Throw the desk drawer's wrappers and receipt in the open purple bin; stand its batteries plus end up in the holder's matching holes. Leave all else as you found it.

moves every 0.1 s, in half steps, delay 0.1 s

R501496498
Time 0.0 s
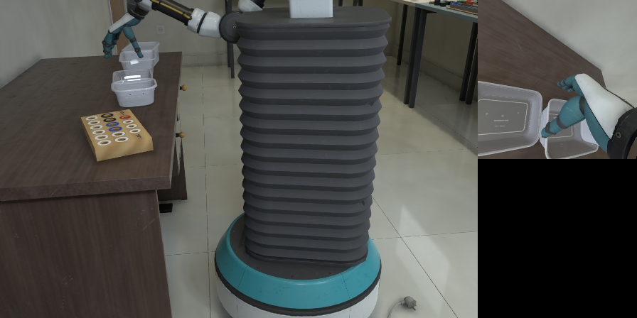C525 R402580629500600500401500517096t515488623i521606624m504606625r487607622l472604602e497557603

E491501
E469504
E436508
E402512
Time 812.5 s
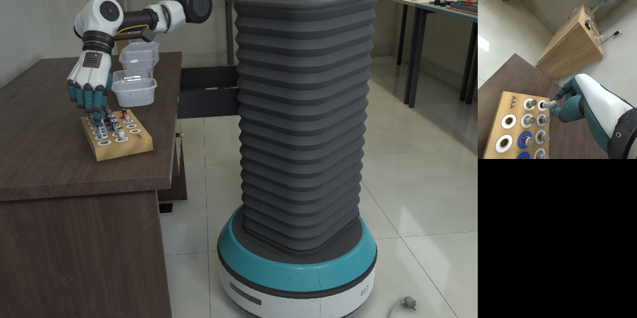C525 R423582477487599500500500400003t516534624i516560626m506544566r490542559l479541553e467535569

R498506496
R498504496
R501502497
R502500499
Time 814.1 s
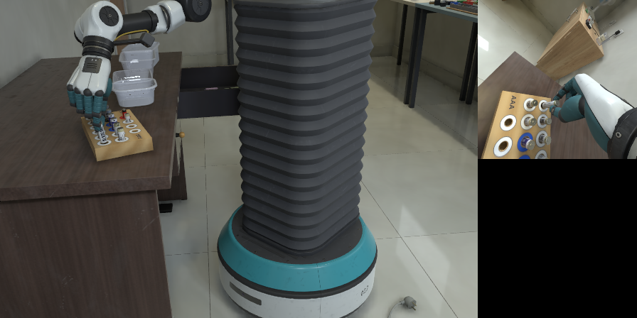C525 R423585477487599500500500400003t516534624i516560626m506544566r490542559l479541553e466534568

R503506501
hold
hold
hold
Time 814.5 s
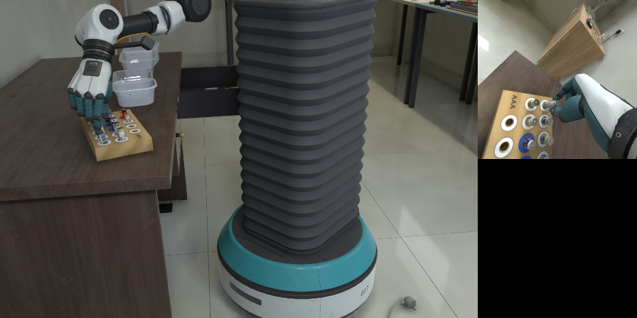C525 R423586477487599500500500400003t516534624i516560626m506544566r490542559l479541553e466534568

R503502501
R505508502
R506514504
R506512504
R505508502
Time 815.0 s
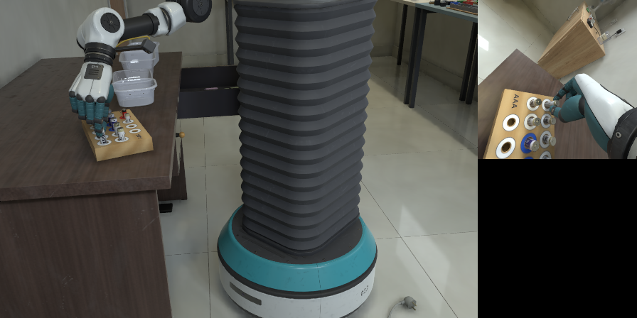C525 R423589477487599500501500400003t516534624i516560626m506544566r490542559l479541553e467535569

R504504500
hold
hold
hold
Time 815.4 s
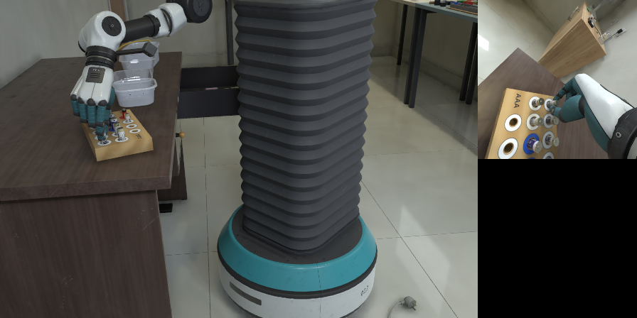C525 R423590477487599500500500400003t516534624i516560626m506544566r490542559l479541553e467535569

Rt500503499i500496499m500500501r500500501
R503494501t500501500i500499500r500500501
R503490501t500499500i500501500m500500499r500500499
R503484501t500497500i500503500m500500499r500500499
R502476499t500496500i500504500
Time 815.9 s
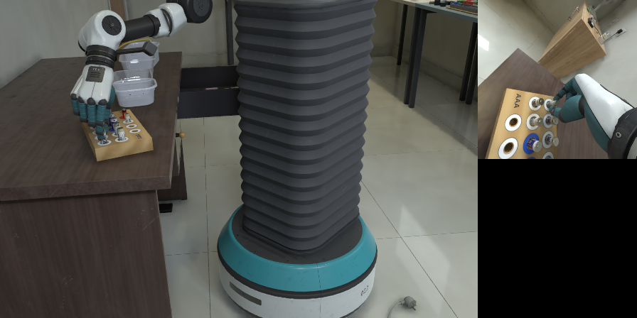C525 R423588477487599500500500400006t516532624i516562626m506544566r490542559l479540553e467535569

R502468499t500497500
R503464501m500500502r500499503l500500502
R503464501i499500500m500501504r500499505l500500503
R503476501t499500500m500500504l500500503
